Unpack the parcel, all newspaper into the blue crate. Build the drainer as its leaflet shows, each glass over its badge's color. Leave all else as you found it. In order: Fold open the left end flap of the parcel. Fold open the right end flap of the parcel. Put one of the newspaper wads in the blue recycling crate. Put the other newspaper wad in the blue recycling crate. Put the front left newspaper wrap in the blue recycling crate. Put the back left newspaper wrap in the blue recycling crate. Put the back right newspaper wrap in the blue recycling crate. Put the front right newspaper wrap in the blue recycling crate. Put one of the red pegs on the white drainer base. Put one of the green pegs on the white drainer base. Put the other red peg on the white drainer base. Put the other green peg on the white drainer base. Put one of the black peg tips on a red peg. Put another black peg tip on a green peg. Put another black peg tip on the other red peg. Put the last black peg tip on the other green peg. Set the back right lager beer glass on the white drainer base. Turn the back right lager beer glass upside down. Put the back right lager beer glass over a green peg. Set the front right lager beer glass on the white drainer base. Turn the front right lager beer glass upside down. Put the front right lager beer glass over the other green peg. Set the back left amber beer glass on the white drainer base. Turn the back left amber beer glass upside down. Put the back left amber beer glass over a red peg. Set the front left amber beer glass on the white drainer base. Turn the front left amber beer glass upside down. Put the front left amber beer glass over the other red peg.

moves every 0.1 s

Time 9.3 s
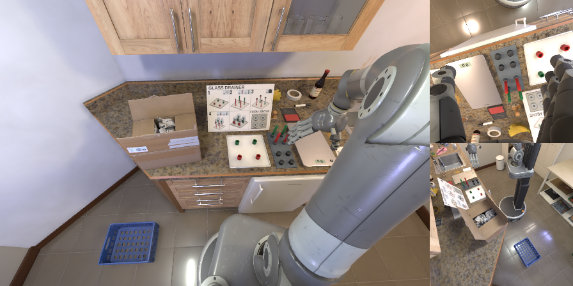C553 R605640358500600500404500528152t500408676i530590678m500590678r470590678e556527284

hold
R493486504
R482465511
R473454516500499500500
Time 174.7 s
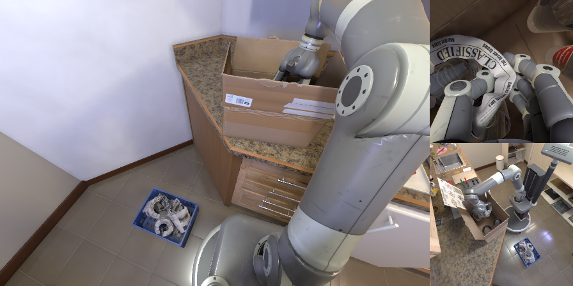C553 R564599378485598486431500573002t500487677i530508679m500512680r470506678e554530291

Rt500506497i500496498m500494497r500498499
Rt500515494i500492497m500489496r500495498
Rt500522490i500490495m500485494r500492496
Rt500523489i500489495m500484494r500491496
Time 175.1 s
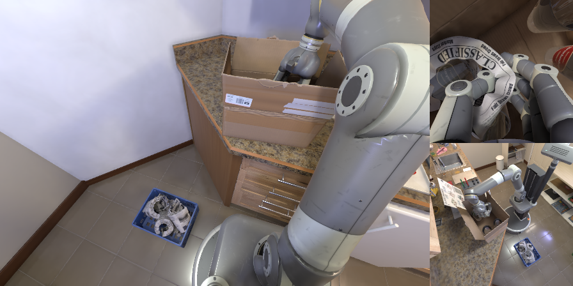C553 R564599378485598486431500573000t500489676i530504677m500512680r470502676e554530291

hold
hold
hold
hold
hold
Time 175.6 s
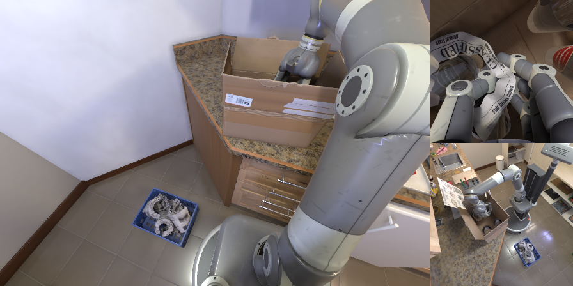C553 R564599378485598486431500573000t500490676i530500675m500512680r470500676e554530291

R500489500
R500477500
R500467499502500500500
R500461499503500500500
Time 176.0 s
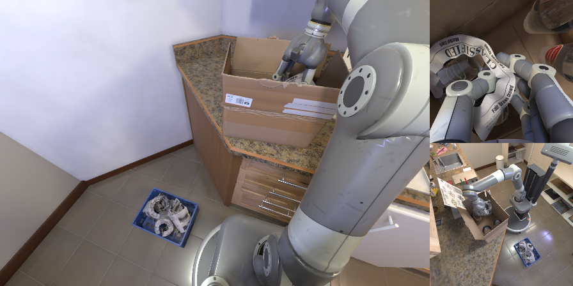C553 R564588378485598488431498573000t500490676i530499675m500512680r470500676e554529291

R500456499504500499500
R500454500506500499500
R499453499506500499500
R497452499506500499500
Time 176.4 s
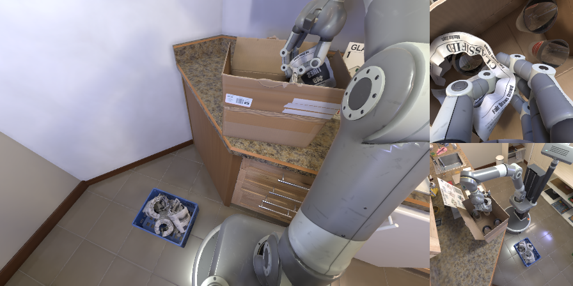C553 R564567378487599497431493572000t500490676i530499675m500512680r470500676e553528288

R494451500510501498500
R492450499515501496500r500496498
R489447497518501495500
R487447499519501495500
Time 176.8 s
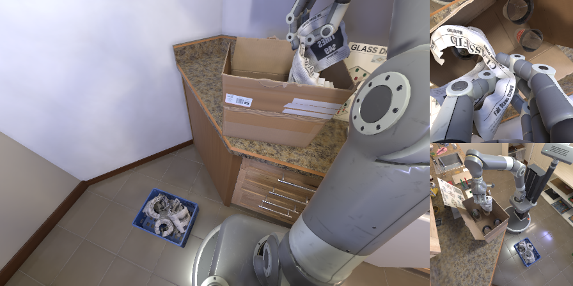C553 R560544378493598520431481570000t500490676i530499675m500513680r470499676e551526281

R486447500519501495500
R486447500519502495500
R486447499520502495500
R487451499518501495500
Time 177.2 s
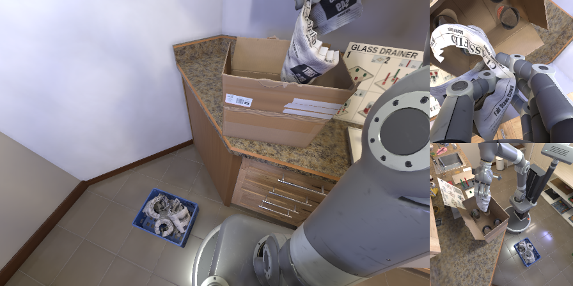C553 R554521378501588547431466564000t500490676i530499675m500513680r470499676e548523271

R492469499511501497500
R498491501
R500501502501500500500
hold
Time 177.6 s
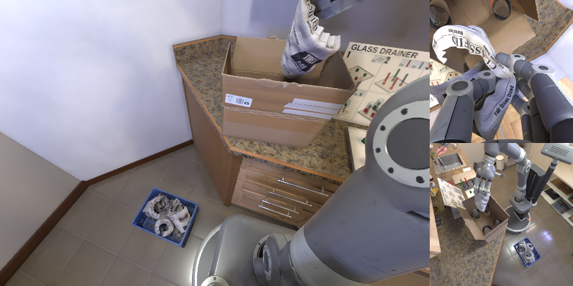C553 R552516379503585553431463562000t500490676i530499675m500513680r470499676e547523269

R500499499
hold
hold
hold
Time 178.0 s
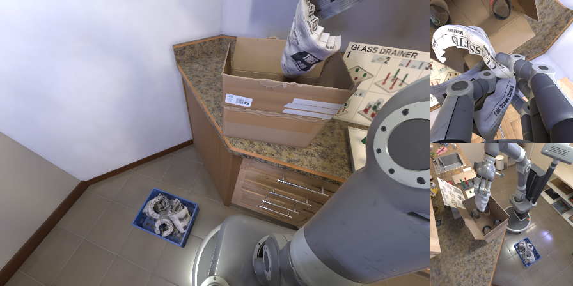C553 R553515379503585553431463562000t500490676i530499675m500513680r470499676e547523268

hold
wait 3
R484480497505506507500
R467462494509512513500
R454465490506513515500
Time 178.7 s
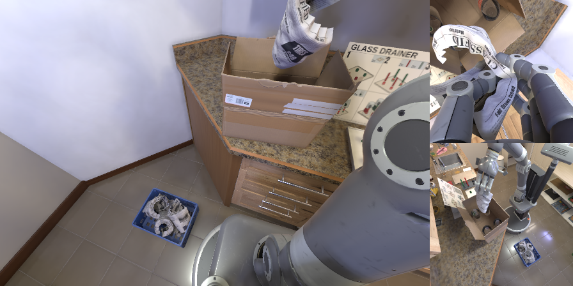C553 R546507377500581558441453565000t500490676i530498675m500513680r470499675e547523269

R447480491501510516500
R443490493497508515500
R441495490496507515500
R440500490495506515500
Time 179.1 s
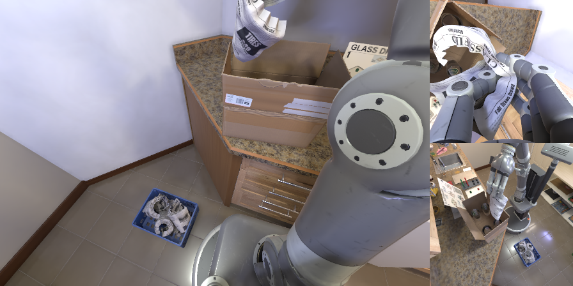C553 R521501373489581557463443573000t500491676i530498675m500513680r470499675e542524276

R441503487495506515500
R444510487495506515500
R449517484495506515500
R454522482494507512500
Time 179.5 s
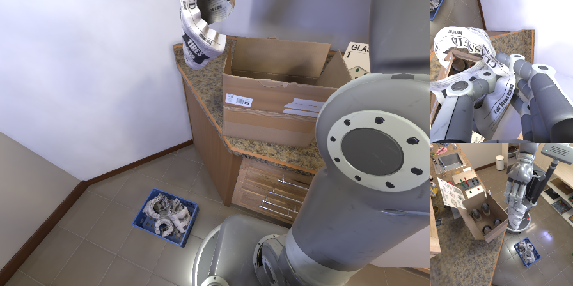C553 R496505367477582553483443581000t500491676i530498675m500513680r470499675e539523272

R456528481492508508500
R458534480491509505500
R463539478490510503500
R467543477490510503500
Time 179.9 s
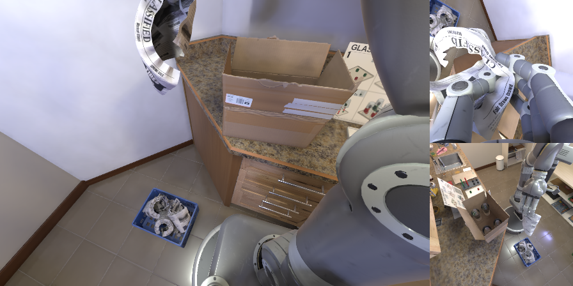C553 R478520358477586545500454589000t500491676i530498675m500513680r470499675e539522264

R468547477490509503500
R470549476490509503500
R470549474490510503500
R471549475490510503500
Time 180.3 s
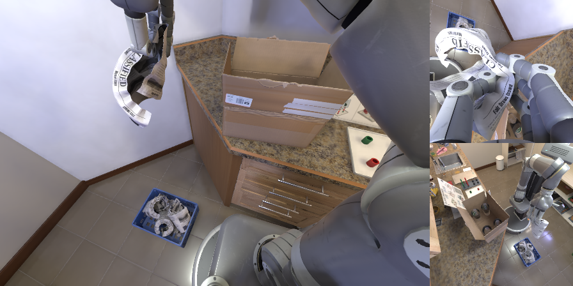C553 R464542347479591535516468593000t500491676i530498675m500513680r470499675e540522259

R471549476490509503500
R472550477490509503500
R473552477490510503500
R476553479490510504500
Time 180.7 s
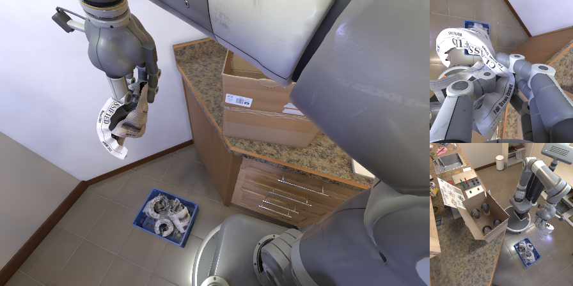C553 R451565336480595524531483594000t500491676i530498675m500513680r470499675e539522258

R478554481490510504500
R481555484492510503500
R483556486494510502500
R486557486495511501500
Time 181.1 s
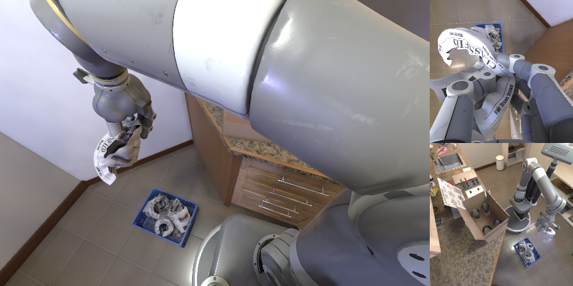C553 R442590328480597515546496589000t500491676i530498675m500513680r470499675e537522261

R488559488497511501500
R490561491497511501500
R492562492497511501500
R493563493497511501500
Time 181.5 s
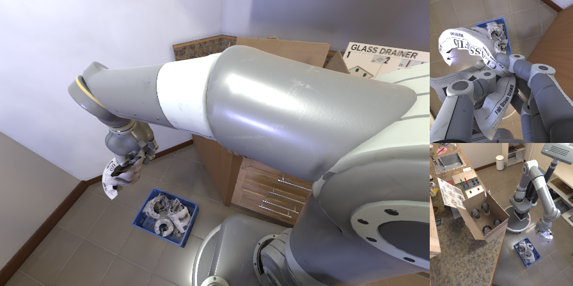C553 R437617323482598513561501580000t500491676i530498675m500514680r470499675e532523266

R494562494497511501500
R494563494498511501500e479508517
R494563494498511501500
R494563494497511501500
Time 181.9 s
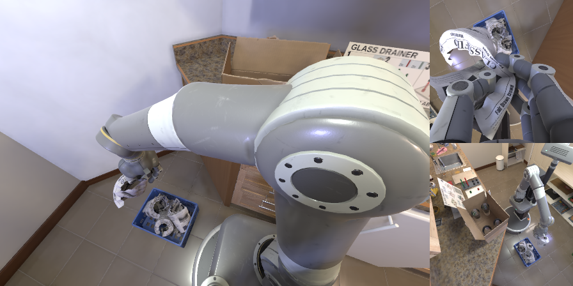C553 R434645320484598511573504568000t500491676i530498675m500514680r470499675e522527275

R494563495497511501500
R494563495498511501500
R494563496498511502500
R495563497497511502500
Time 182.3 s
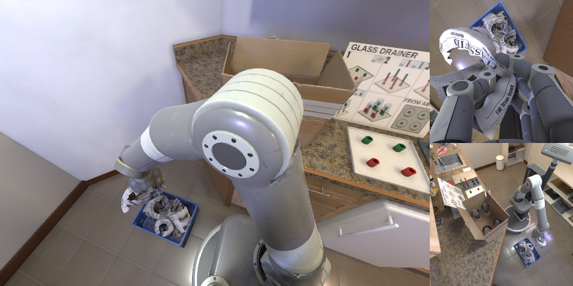C553 R432673317485598509584508554000t500491676i530498675m500514680r470499675e508536285

R495563498497511501500
R494563499498511500500
R494564500499512499500
R494564502499512499500
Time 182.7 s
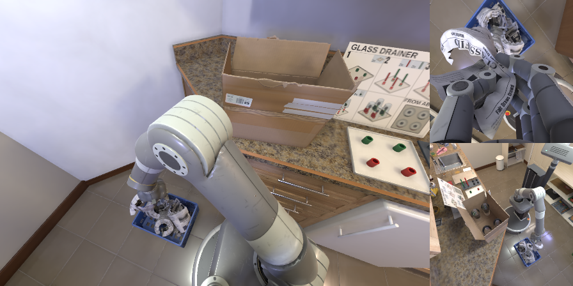C553 R429702316487599507592509538000t500491676i530498675m500514680r470499675e489551291

R494563502498511500500
R495563504498511500500
R495564505499511499500
R494564504499511499500e472555510
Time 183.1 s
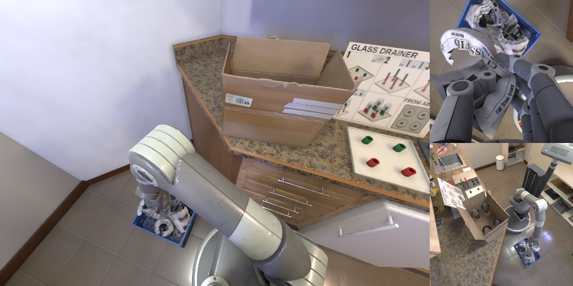C553 R427730317490599506597509521000t500492675i530498675m500514680r470499675e473572295

R494564504498511499500e476557509
R495564506498511500500
R495560505499510500500
R497536504500506500500
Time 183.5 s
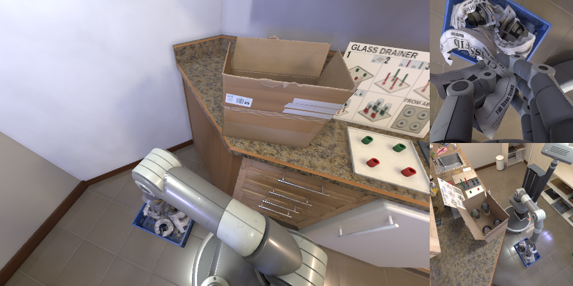C553 R425758318493600503600507503000t500492675i530498675m500514681r470499675e464598299

R499511502
hold
hold
hold
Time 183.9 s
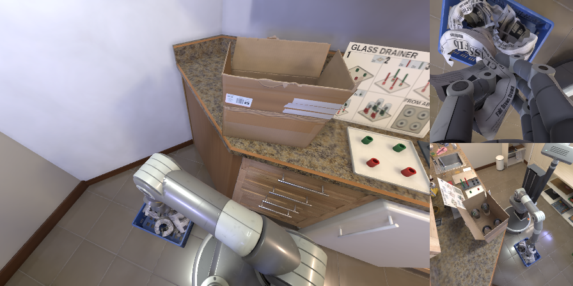C553 R425761318493600504600507502000t500492675i530498675m500514681r470499675e463600298

hold
R500500501
R500501501
R500505500e500506500
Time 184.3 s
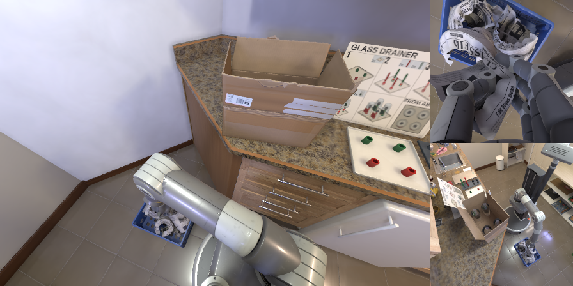C553 R425761318493600504600507502000t500492675i530498675m500514681r470499675e463601299

R500512500e500512500
R500519500e500519500
R500524500500501500500e499524500
R500524500e499524500
